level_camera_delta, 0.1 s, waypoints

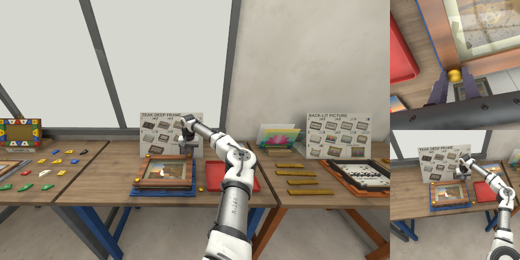R -35 543 628, 0 100 0, -100 0 5, 26. Base. Camera 614, 0 51 86, 100 0 0

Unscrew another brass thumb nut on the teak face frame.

R500501500500451500510 B500501500
